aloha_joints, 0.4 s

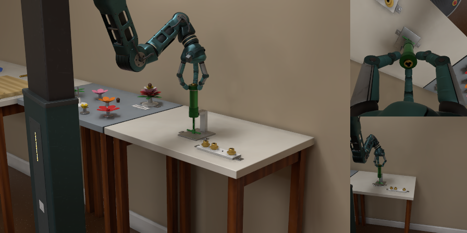R joints -15 14 106 -44 -112 -111, 452 23 203, 0 0 -100, -27 96 0, 39, tips 0 -29 152, 24 14 152, -24 14 153. Torso joints 821. Base. Camera -654 -1651 663, 50 82 -28, 85 -52 -1
[-0.254, 0.250, 1.847, -0.765, -1.949, -1.941, 0.27, 0.000, -0.029, 0.152, 0.024, 0.014, 0.152, -0.024, 0.014, 0.153, 0.821, 0.000, 0.000, 0.000]

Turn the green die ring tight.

[-0.170, 0.115, 2.034, -0.372, -1.550, -2.654, 0.24, 0.000, -0.027, 0.152, 0.022, 0.012, 0.153, -0.021, 0.012, 0.153, 0.821, 0.000, 0.000, 0.000]
